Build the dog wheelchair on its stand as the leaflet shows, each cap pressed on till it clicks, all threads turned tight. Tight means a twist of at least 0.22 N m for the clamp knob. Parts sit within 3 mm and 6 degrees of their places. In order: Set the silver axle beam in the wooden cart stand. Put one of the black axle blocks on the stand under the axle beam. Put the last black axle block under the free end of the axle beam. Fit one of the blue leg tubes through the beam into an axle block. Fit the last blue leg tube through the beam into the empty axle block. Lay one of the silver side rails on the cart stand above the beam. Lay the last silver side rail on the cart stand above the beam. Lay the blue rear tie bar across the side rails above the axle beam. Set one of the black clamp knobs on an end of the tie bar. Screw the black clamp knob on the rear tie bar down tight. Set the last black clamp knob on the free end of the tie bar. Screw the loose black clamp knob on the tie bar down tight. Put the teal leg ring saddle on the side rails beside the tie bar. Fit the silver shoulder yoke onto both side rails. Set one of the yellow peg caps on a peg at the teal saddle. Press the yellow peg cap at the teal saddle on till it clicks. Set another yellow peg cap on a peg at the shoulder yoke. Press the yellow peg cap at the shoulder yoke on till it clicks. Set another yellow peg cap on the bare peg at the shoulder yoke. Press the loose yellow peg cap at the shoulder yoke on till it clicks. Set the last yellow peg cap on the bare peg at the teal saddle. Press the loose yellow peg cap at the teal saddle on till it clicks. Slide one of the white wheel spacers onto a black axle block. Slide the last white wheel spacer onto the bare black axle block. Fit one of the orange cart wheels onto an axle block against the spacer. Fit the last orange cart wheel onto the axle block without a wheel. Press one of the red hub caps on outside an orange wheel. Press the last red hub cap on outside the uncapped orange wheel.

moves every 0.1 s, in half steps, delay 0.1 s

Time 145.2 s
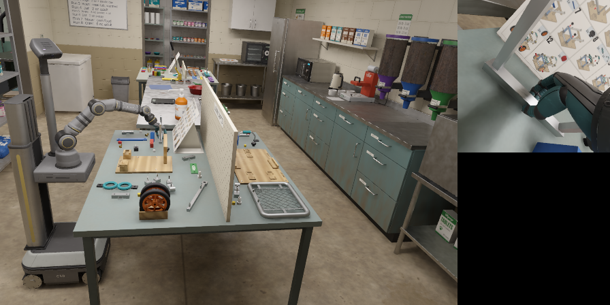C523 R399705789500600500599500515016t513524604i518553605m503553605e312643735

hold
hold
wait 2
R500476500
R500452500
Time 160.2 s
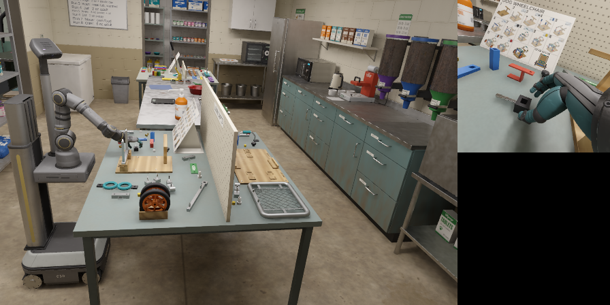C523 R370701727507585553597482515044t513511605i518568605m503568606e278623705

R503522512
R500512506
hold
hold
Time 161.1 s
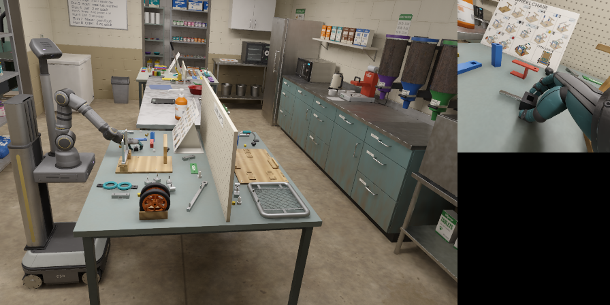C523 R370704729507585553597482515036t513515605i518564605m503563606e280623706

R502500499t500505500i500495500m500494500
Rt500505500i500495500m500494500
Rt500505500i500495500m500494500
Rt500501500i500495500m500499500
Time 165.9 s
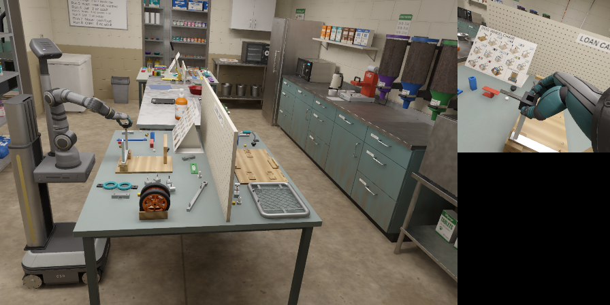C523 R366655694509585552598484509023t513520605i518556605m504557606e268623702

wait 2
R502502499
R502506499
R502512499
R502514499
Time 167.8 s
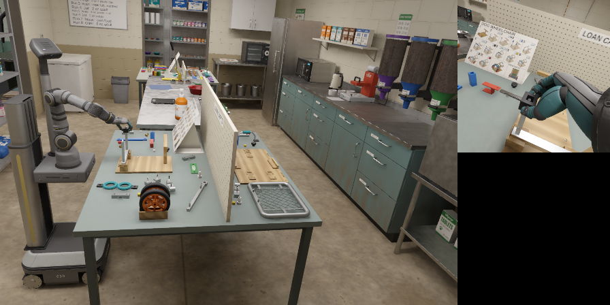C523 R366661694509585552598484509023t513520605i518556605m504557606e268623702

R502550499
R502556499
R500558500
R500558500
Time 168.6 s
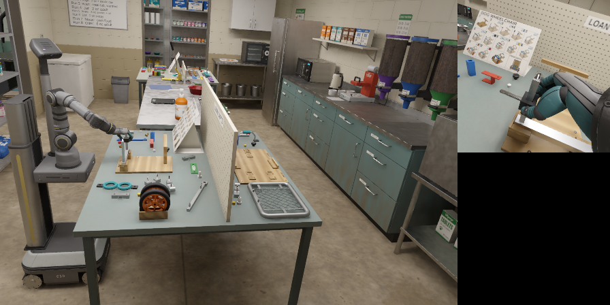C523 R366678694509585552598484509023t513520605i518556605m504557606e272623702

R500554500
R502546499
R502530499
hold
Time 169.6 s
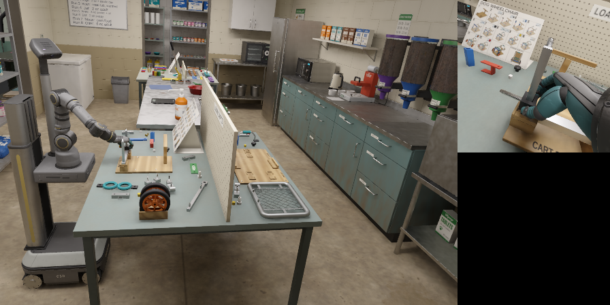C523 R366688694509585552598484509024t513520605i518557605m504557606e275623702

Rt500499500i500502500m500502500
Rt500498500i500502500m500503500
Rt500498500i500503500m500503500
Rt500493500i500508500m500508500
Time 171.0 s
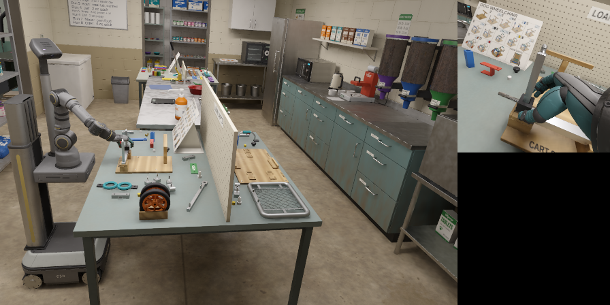C523 R366685692509585552598484509043t513511605i518567605m504567606e274623702

R499422492
R501420497
R502418499
R502412506
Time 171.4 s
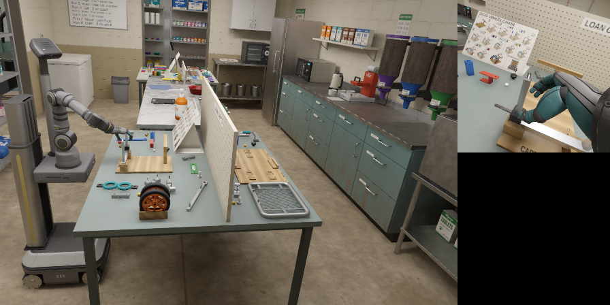C523 R366670690509585552598484509043t513511605i518567605m504567606e270623702

R501400517
R502406547499502503500
R502428588499506507500
R504456620498510512500
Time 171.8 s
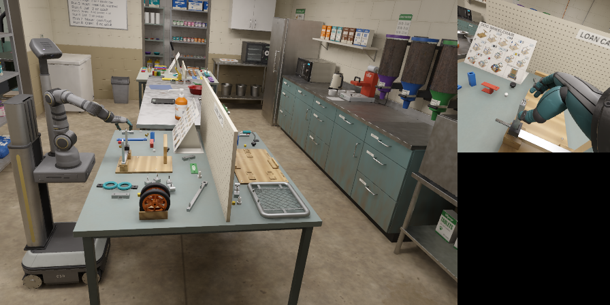C523 R366655695509585552599485508043t513511605i518567605m504567606e266623702

R504478639499512513500
R504488646499512513500
R503492648501512513500
R503492642500510511500
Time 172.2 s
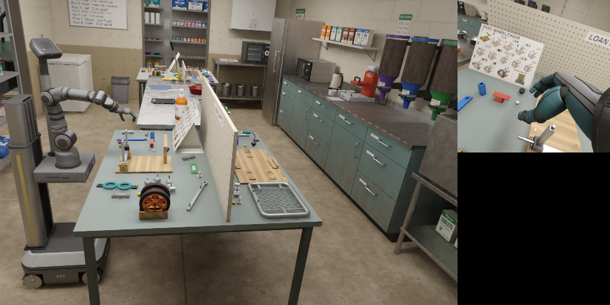C523 R366651714506586550600492503043t513511605i518567605m504567606e261624703

R502492631500510511500
R504494609499508509500
R503496581500506506500
R502498551
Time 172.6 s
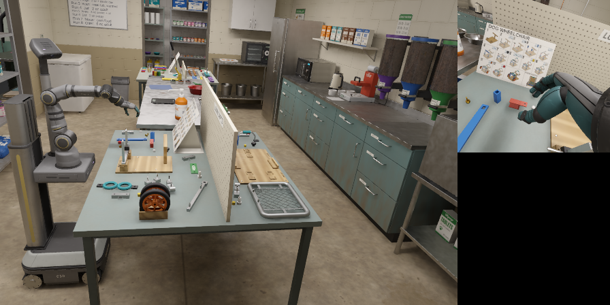C523 R366650736503587549600498497043t513511605i518567605m504567606e261624706

R502498525501502502500
hold
hold
hold
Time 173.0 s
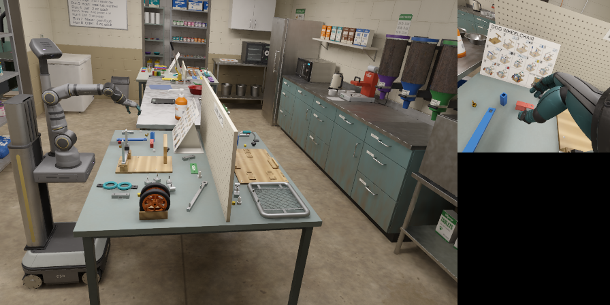C523 R366650743503587549600499495043t513511605i518567605m504567606e262624706

hold
B499499500
B498496502
B496491504
B493485507
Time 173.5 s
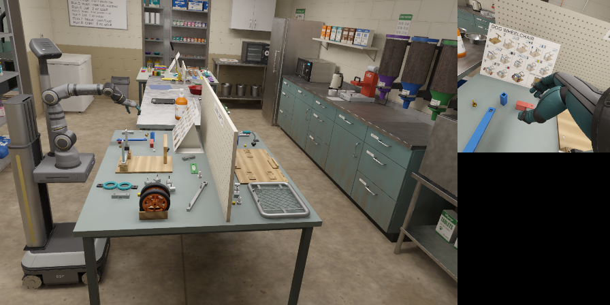C523 R366650742503587550600500496043t513511605i518567605m504567606e262624706

B491480509
B488475512
B486470514
B484465516
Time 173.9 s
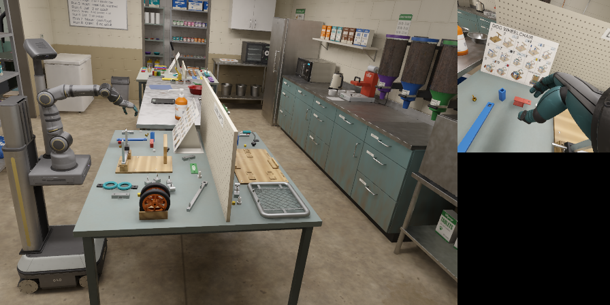C523 R361650735501587550600500499043t513511605i518567605m504567606e259624694

B483461517
B481457519
B479453521
B477449523
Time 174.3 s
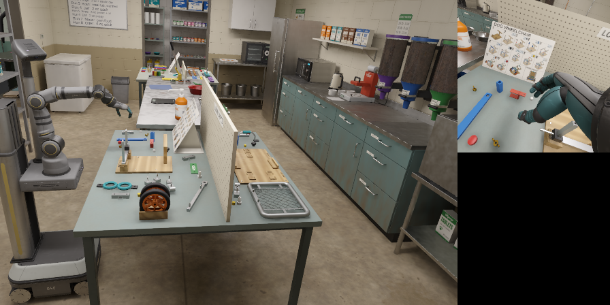C523 R355650721498587550600500505043t513511605i518567605m504567606e254624675

B475445525
B474442527
B473440528
B472437529
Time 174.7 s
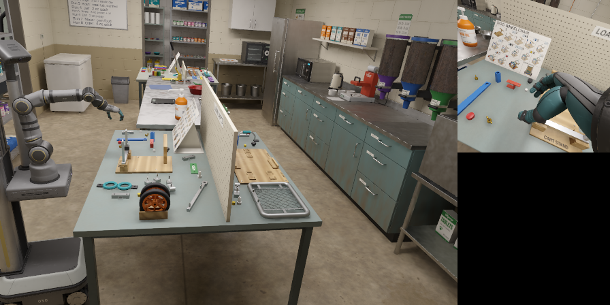C523 R346650703494587549599500512043t513511605i518567605m504567606e250624650

B471434529
B470432530
B470431531
B469431532
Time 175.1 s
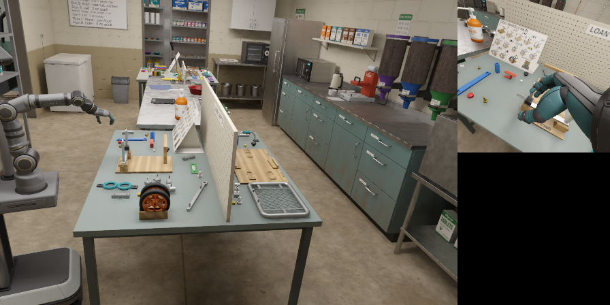C523 R339650681490587549598499521043t513511605i518567605m504567606e248624620

B469430532
B469429532
B469429532
B469430532
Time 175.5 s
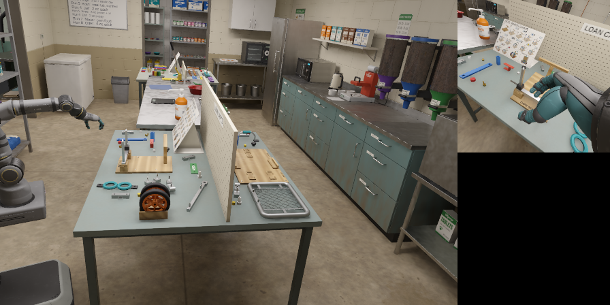C523 R333650657485587548595500530043t513511605i518567605m504567606e248624588

B469430532
B470431531
B471433530
B471436529
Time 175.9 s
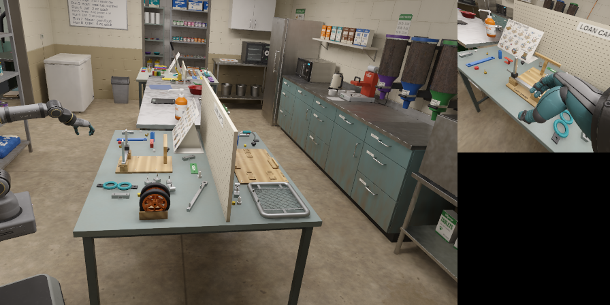C523 R330650634481587546592499539043t513511605i518567605m504567606e251624557

B472438528
B473441527
B475443526
B476447525
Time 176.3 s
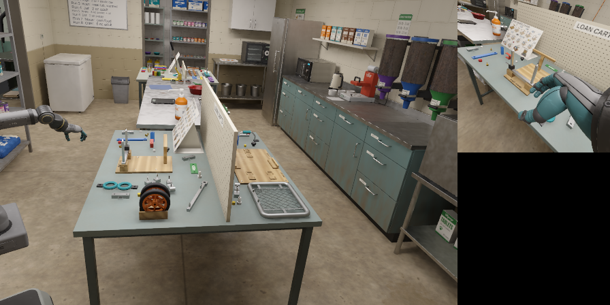C523 R328650613478587544589499546043t513511605i518567605m504567606e256624530

B478450523
B480455521
B481459519
B483463517
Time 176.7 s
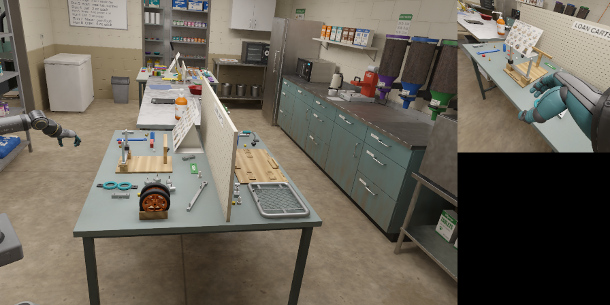C523 R328650598475587543586499551043t513511605i518567605m504567606e260624514

B485467514
B487472512
B489477510
B492482508
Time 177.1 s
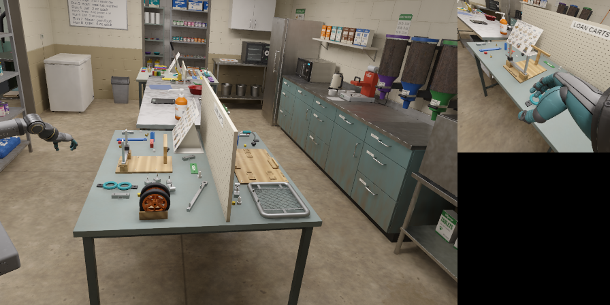C523 R329650586473587542584499554043t513511605i518567605m504567606e265624497

B494488506
B497493504
B499497502
B500496503
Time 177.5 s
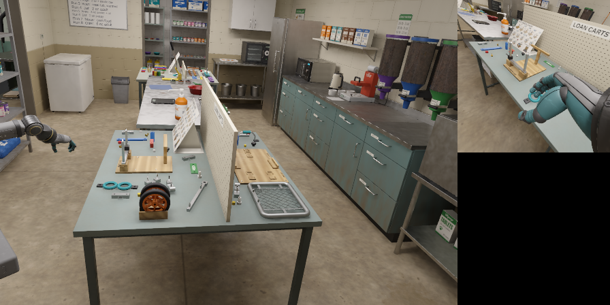C523 R329650584473587542583499556043t513511605i518567605m504567606e267624493

B499491507
B498484512
B498478517
B498472521
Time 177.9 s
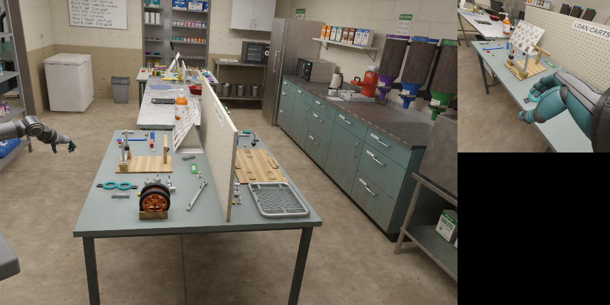C523 R330650581472587541581499558043t513511605i518567605m504567606e270624489

B498467526
B497462530
B497456535
B496451538
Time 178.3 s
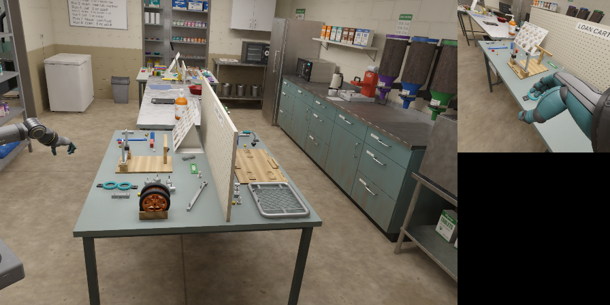C523 R332650575468587538576499565043t513511605i518567605m504567606e281624478

B496447542
B497443545
B497438548
B497435551
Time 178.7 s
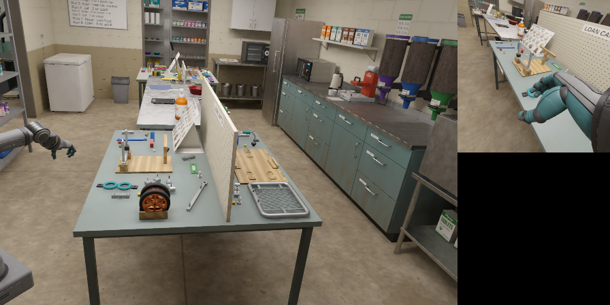C523 R336650567464587534568499573043t513511605i518567605m504567606e293624466

B496432554
B496429556
B496427557
B497425558
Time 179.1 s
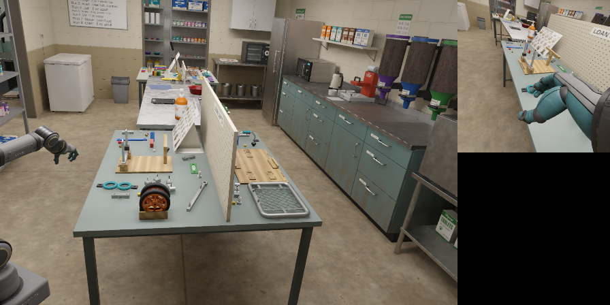C523 R344650555459587527554499584043t513511605i518567605m504567606e323624447

B497424559
B497423560
B496423560
B496424560
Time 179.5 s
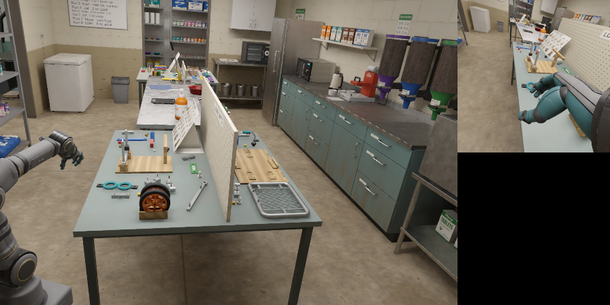C523 R354650545454587520539499592043t513511605i518567605m504567606e352624435

B496424560
B497425559
B497427557
B497429556
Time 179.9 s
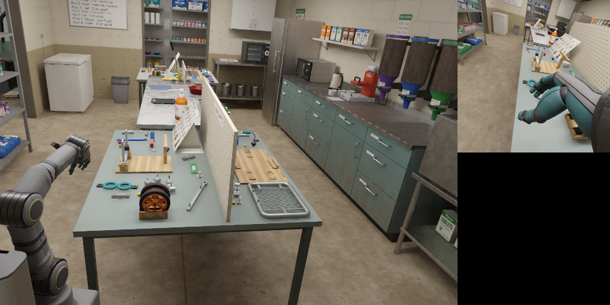C523 R364650538452587513525499597043t513511605i518567605m504567606e374624429

B496432554
B496435551
B497438548
B497442546
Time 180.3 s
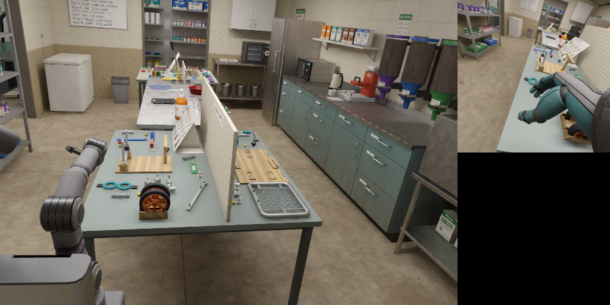C523 R376650532451587504508499600043t513511605i518567605m504567606e409624427

B497446543
B496451539
B497456534
B497461530
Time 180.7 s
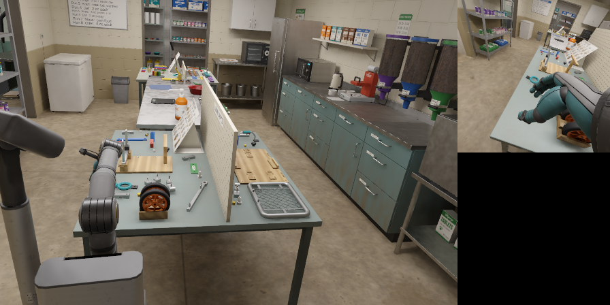C523 R385650529450587499496499600043t513511605i518567605m504567606e429624428

B498466526
B498472522
B498478518
B498484513
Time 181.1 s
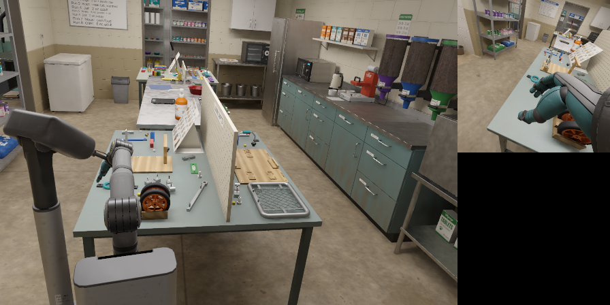C523 R390650528450587495489500599043t513511605i518567605m504567606e441624430

B499490508
hold
B499498501
B497495502
